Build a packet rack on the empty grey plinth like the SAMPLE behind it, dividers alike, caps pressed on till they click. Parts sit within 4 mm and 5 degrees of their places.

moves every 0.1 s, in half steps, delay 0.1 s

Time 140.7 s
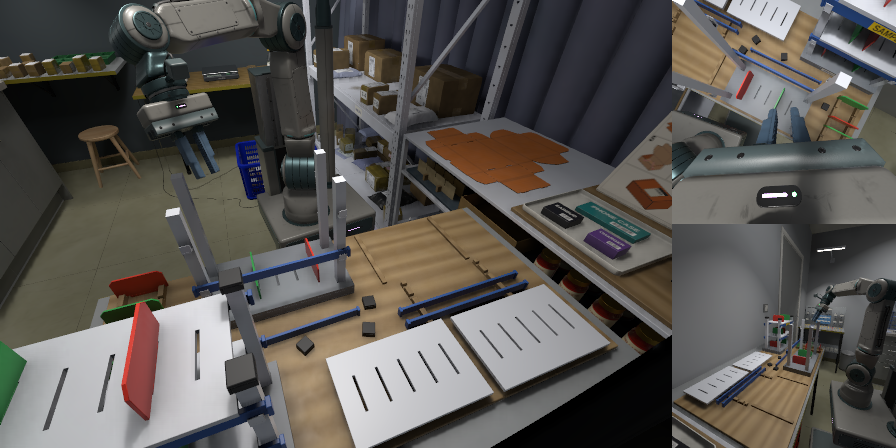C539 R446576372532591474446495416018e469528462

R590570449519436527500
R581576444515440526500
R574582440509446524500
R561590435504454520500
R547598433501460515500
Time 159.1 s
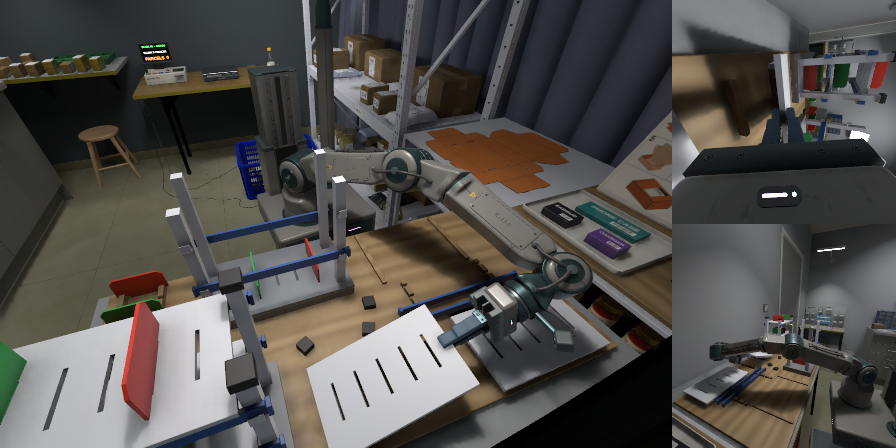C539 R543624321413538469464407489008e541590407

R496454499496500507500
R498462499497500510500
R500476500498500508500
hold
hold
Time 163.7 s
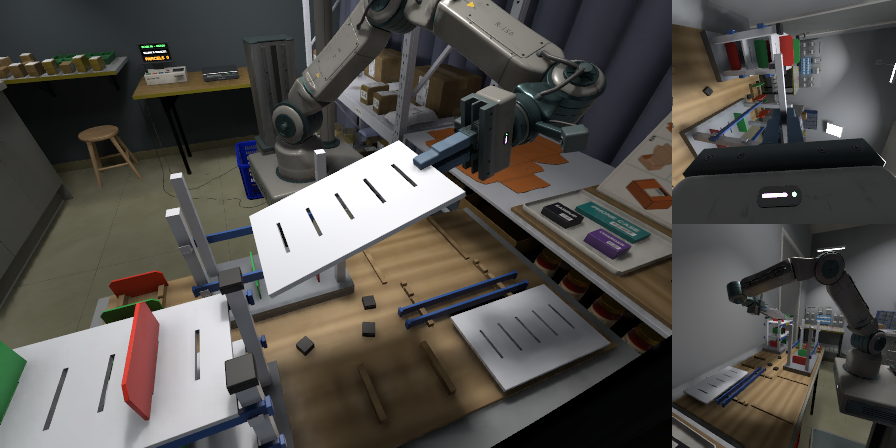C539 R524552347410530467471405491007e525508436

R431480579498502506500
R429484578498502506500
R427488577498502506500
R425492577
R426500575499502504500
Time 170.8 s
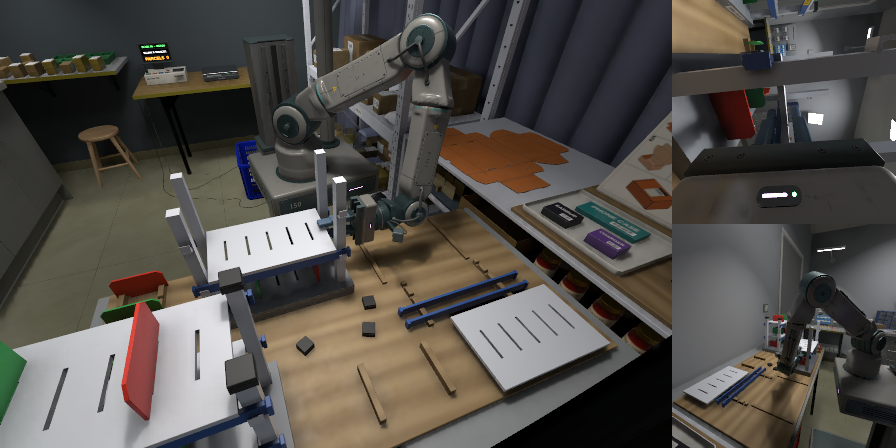C539 R490614383406499467500400502021e548533433

R536500512
R545492517501502496500
R538478519503506490500
R517452514506508481500
R494426511506510475503
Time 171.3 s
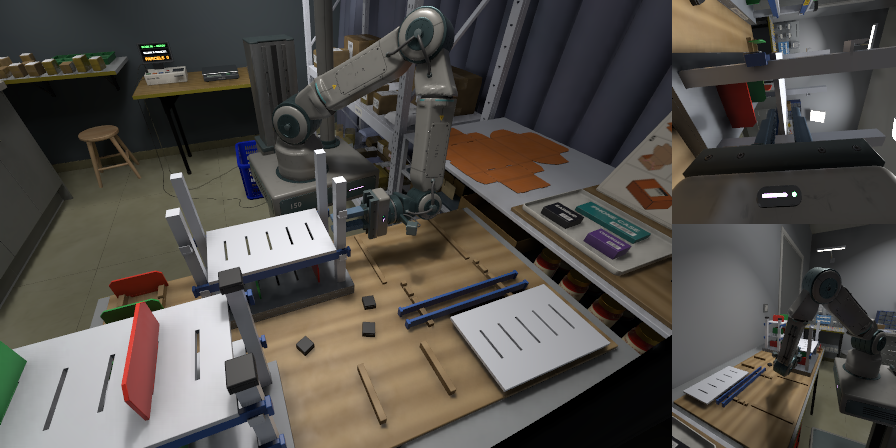C539 R498611387405504469496400501021e547530436

R473400506505510470500
R458386501507510466500
R440386496506514462500
R425394491505522459500
R411412482504532455500
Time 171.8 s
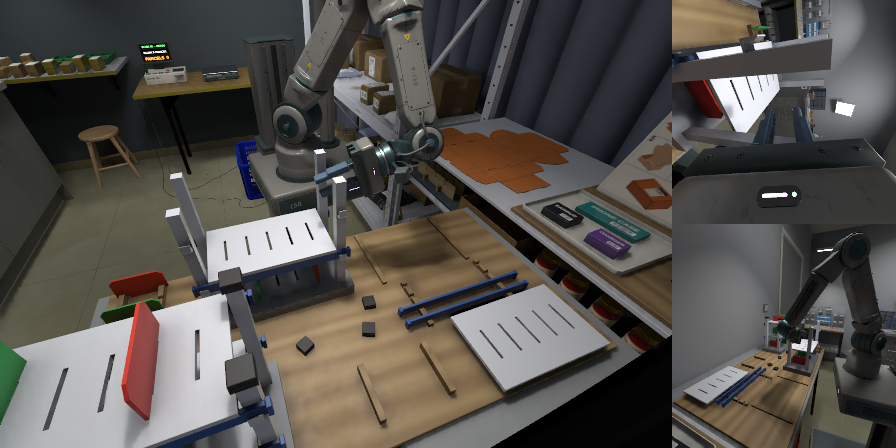C539 R486584387409536482463407498024e509496446

R401430475503540451500
R390450469497548449500
R388464464493552449500
R385480459489554450500
R384490455486556451500
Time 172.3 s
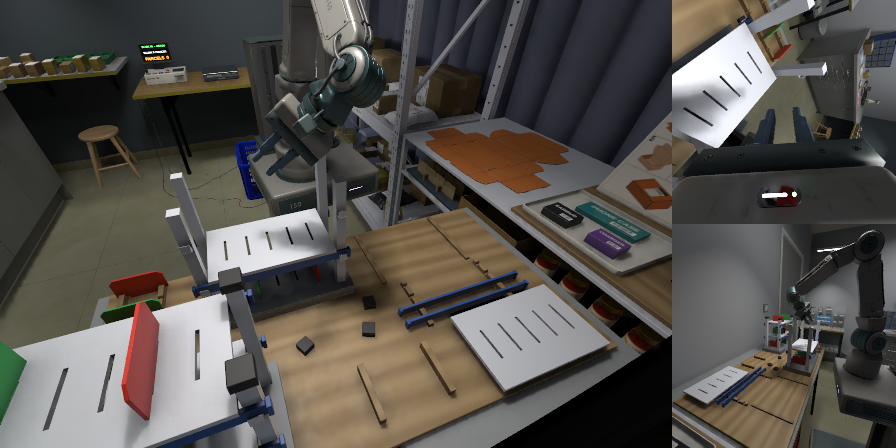C539 R462572381429570511432429518024e487489449

R384504448481556454500
R386516443480554458500
R389532439478552464500
R392546438476548469500
R397560435476542476500
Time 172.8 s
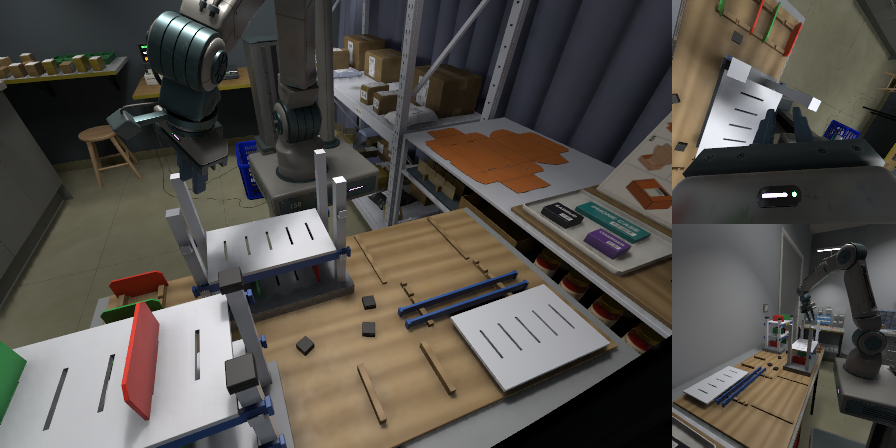C539 R430576366472594521432465564024e481494429

R403572435478538478500
R411586436482534484500
R420596436485530487500
R427604439487524489500
R433608441487524489500e440576418
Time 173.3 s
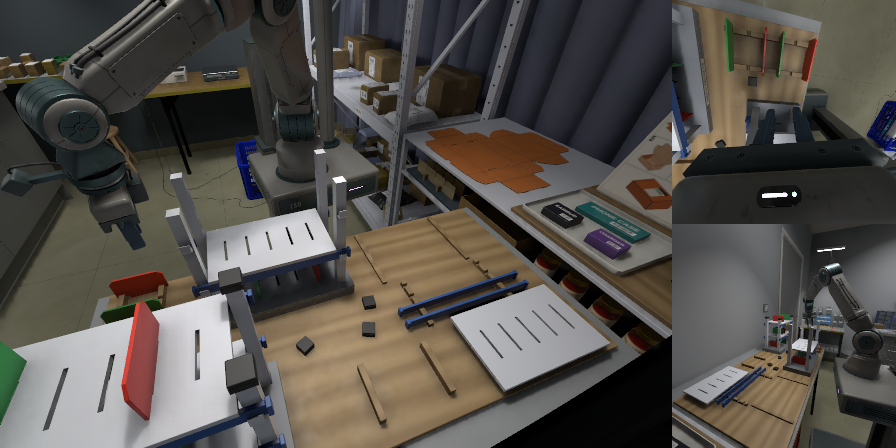C539 R410594351490599513448484584024e472506408

R437614446486524491500
R447616449486522491500
R460610462485518493500
R475596473487516494500
R492570485
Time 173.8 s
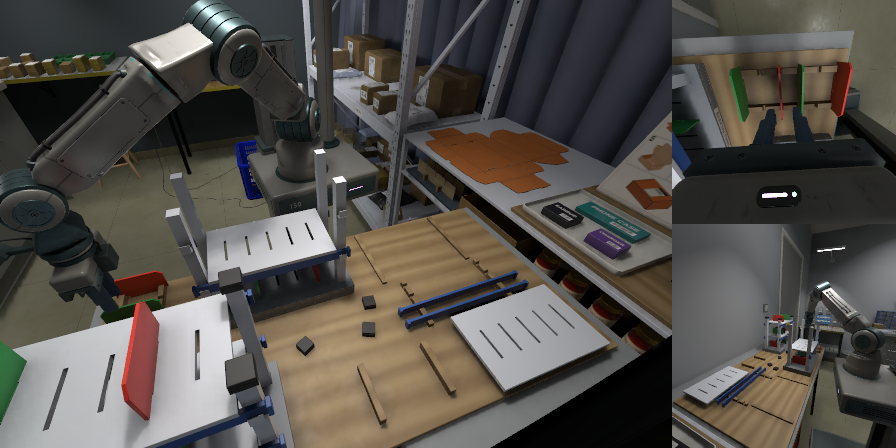C539 R394621339498600502464498593024e456524392

R502546492496504499500
R505522497498502499500
R504510501
hold
hold
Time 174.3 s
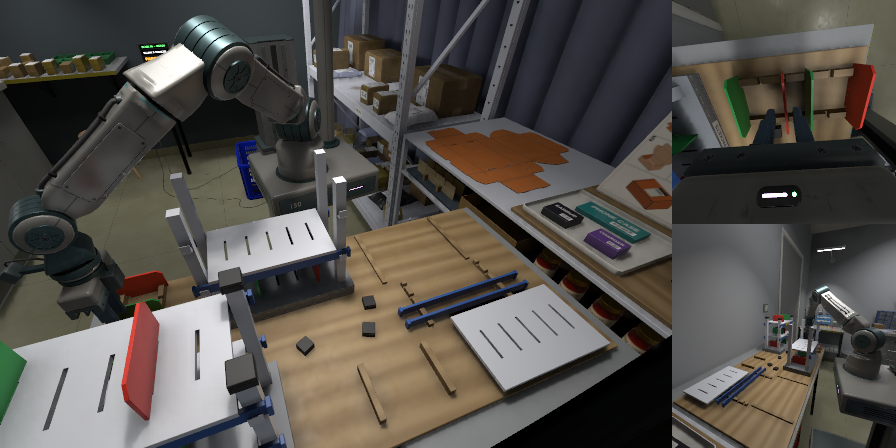C539 R394629337500600499468500595024e453529389

hold
hold
R503514503500498500500
R504528506
R504546506498498499500
R501550503
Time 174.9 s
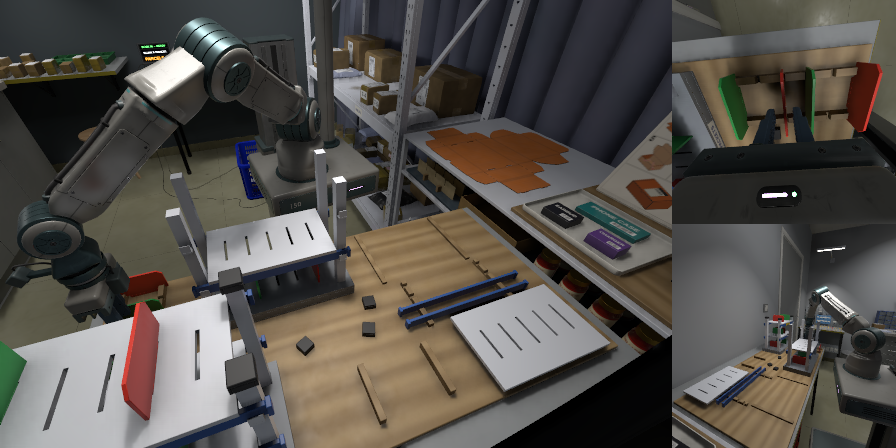C539 R395634338500600499466501594024e452531388

R501544503
R502530501
R500514500
hold
hold
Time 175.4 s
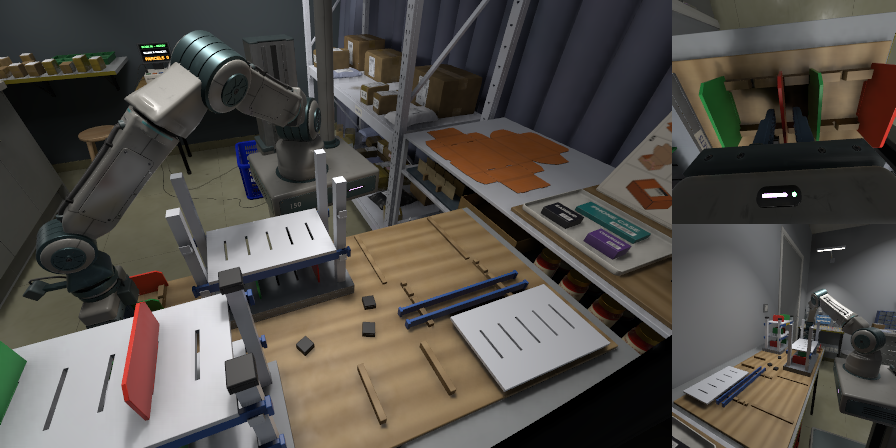C539 R395641338500600498466501594024e451534386

R502500501500500500475
hold
hold
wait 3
R500480500
R500458500500498500500
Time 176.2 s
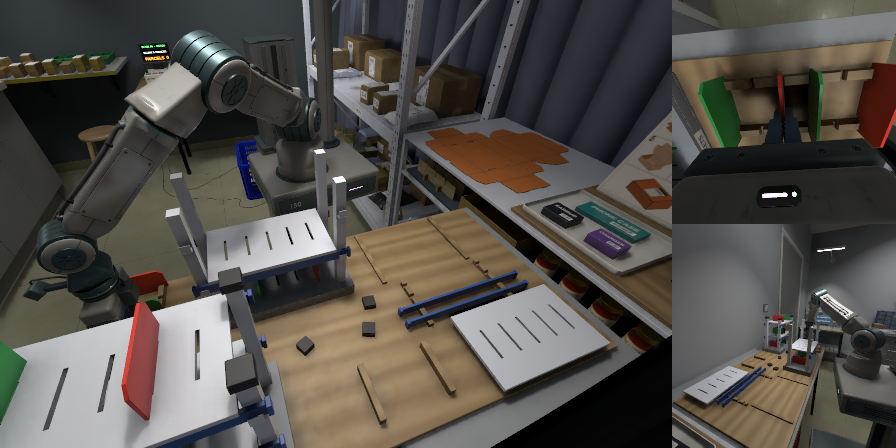C539 R395641338500600499466501594003e451533386

R503428503500490500500
R510408509498480499500
R523390520498472499500
R536382532496470501500e537416562
R548382541496468501500
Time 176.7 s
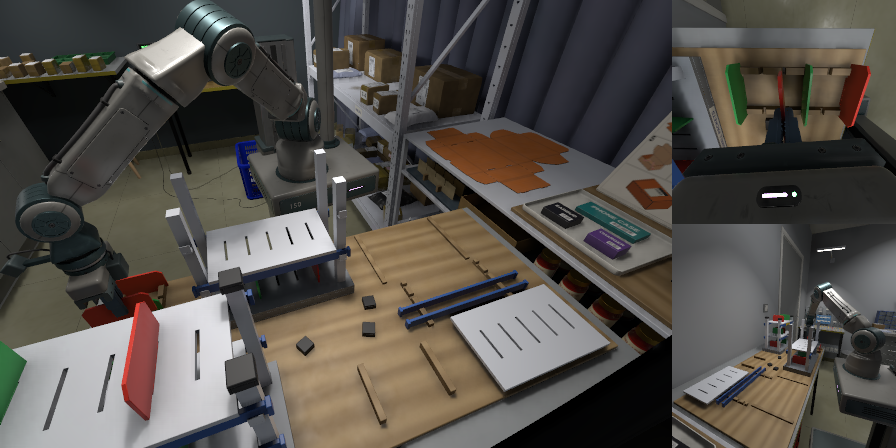C539 R398620341500600497453503588003e456518397

R558388548496466501500
R568400555496460499500
R580412564499454497500
R594430568503446497500
R604446569507438498500
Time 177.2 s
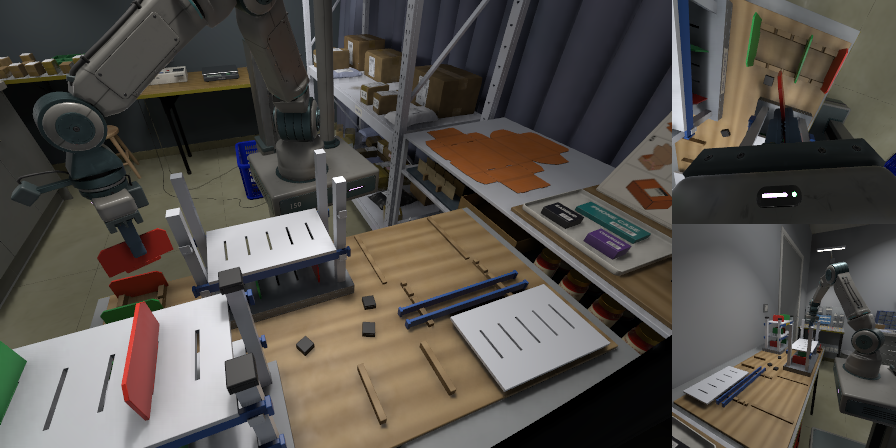C539 R412597353501600493429506570003e464501416

R612464569509432499500
R617474567509430497500
R622486560509428497500
R625498548509430497500
R620520532509434499500
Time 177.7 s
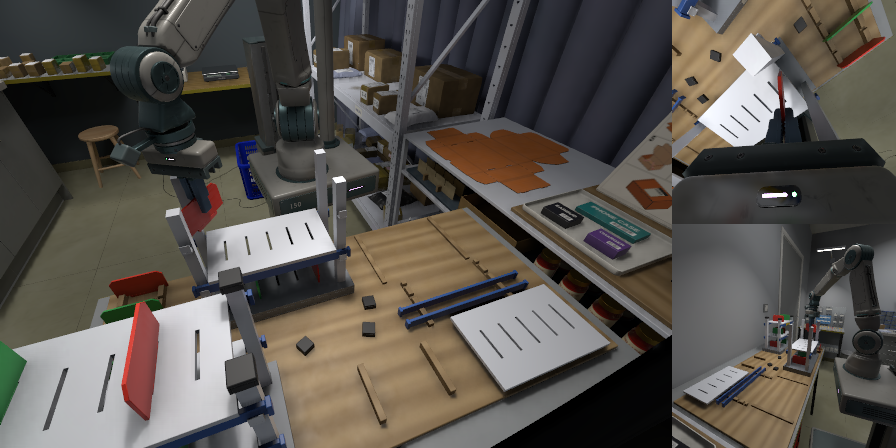C539 R440587370504600501402504521003e471490440

R604538516507438498500
R574558505505446497500
R542568501503456497500
R518558502501474498500
R504540501
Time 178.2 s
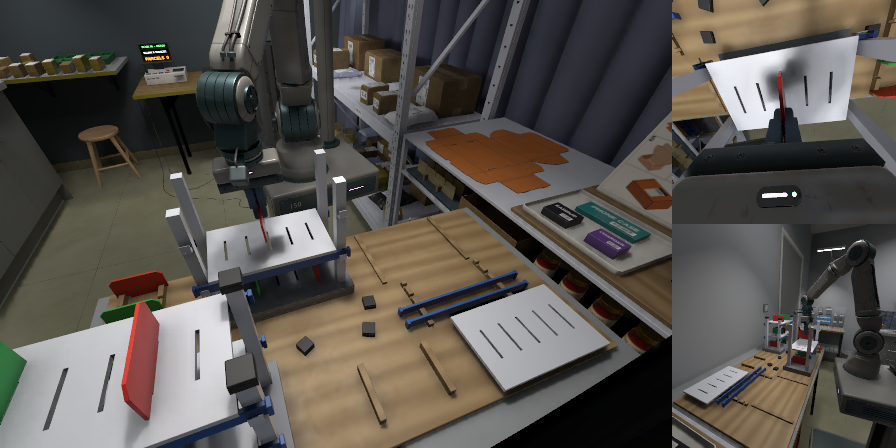C539 R462598374503600509404505471003e475490440

R500518500500498500500
hold
hold
hold
hold
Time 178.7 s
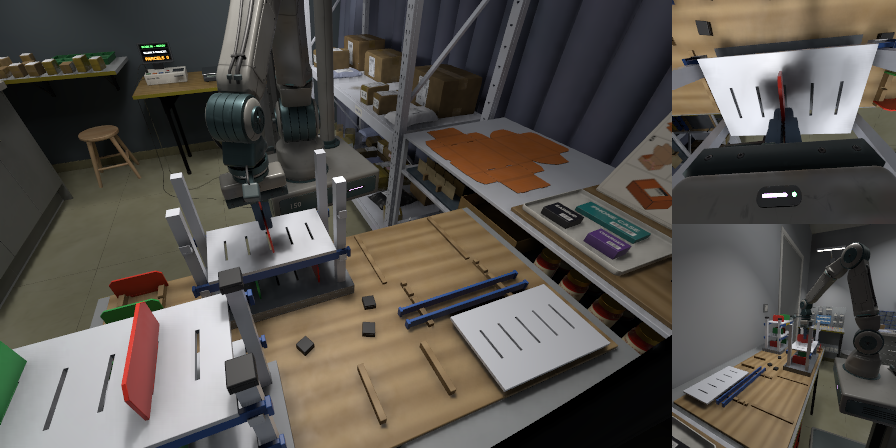C539 R463603374503600509406506466003e475491436

R500502500
R500504500
R498506499
R498506499499500502500
R498508499
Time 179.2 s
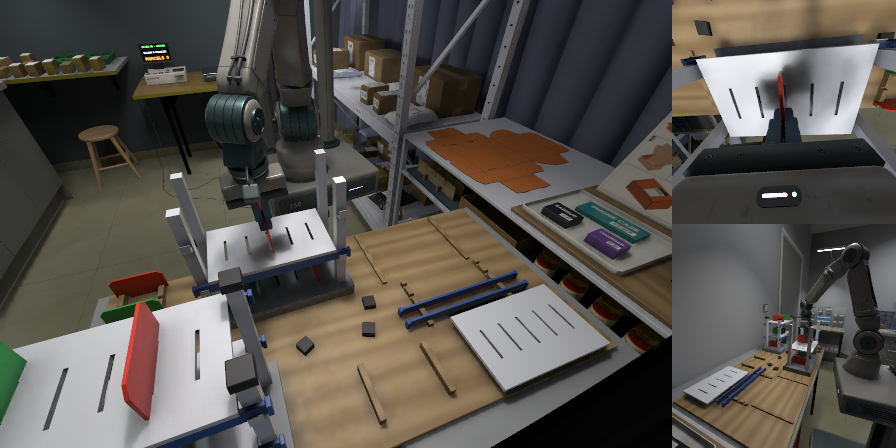C539 R462604374502600509406505466003e475491436

R500508500
R498508499
R496504499
R494504498
R492504498
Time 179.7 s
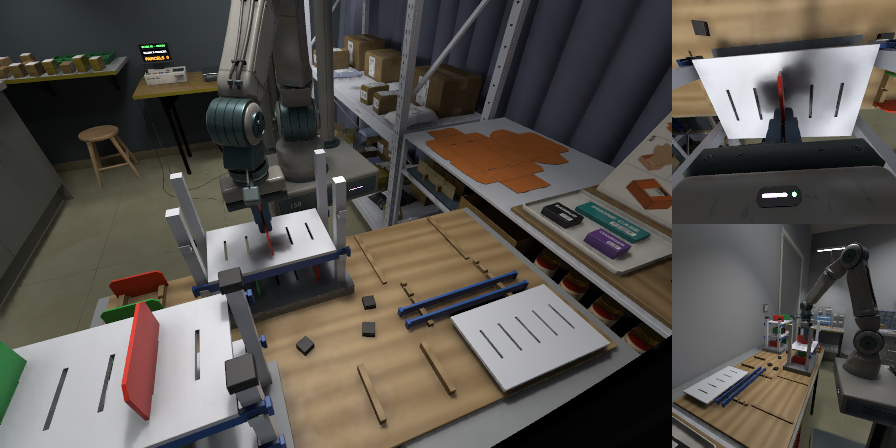C539 R462605374502600508406505466003e475492435

hold
R499500497
R503500499
R504502499496500501500
R506504502491500501500
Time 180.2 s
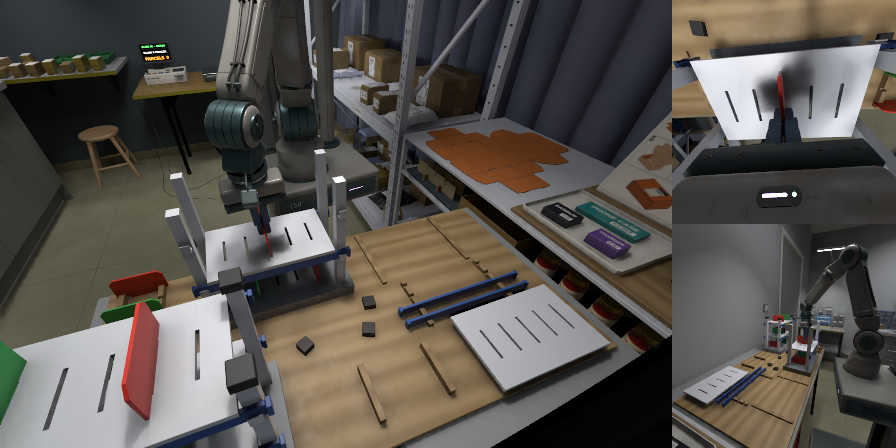C539 R462606374502600508406504466003e475492435

R505504504489502503500
R503504503489500503500
R501506504491500501500
R501506504494500500500
R501506504
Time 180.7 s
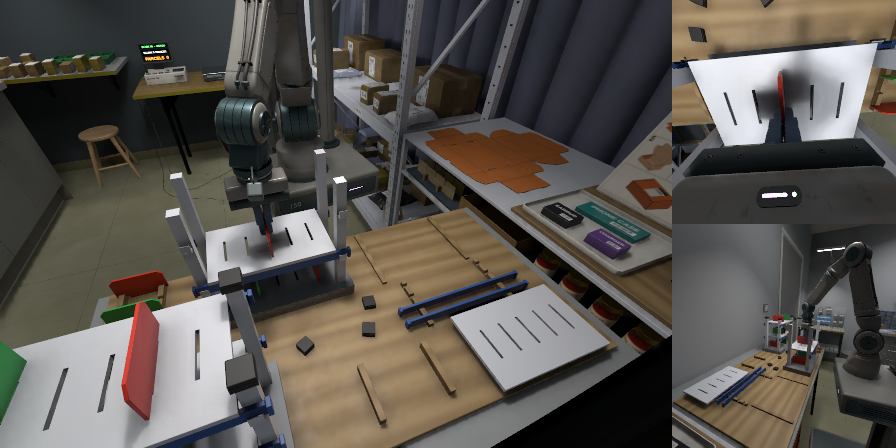C539 R462607375500600500406500467003e475491439

hold
R501502503
hold
hold
R502502501500500500521
hold
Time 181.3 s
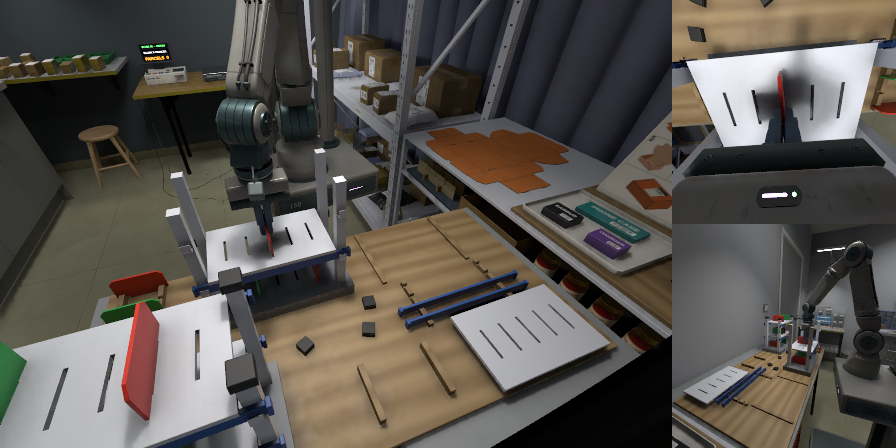C539 R462608375500600499406500467004e475490439

hold
hold
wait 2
R500482500
R500462500
R498442499500504500500
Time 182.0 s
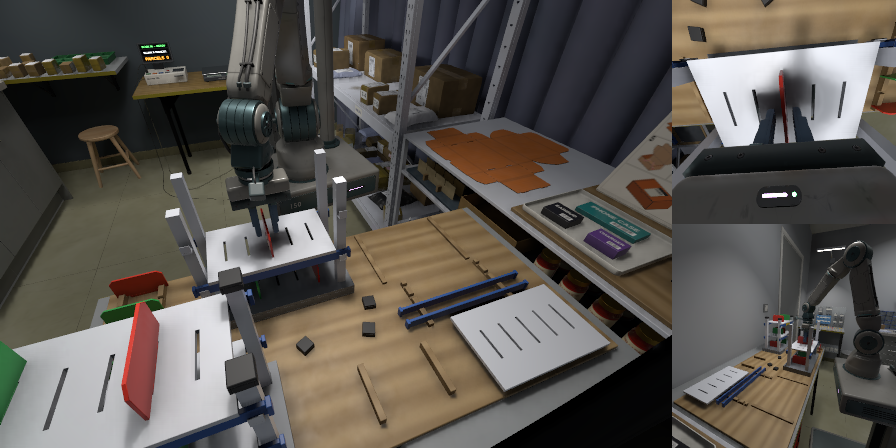C539 R463607375500600499406500467024e475490439

R492436498500510500500
R474438490499522497500
R449448482498534493500
R417460469497542491500
R395472460495546488500
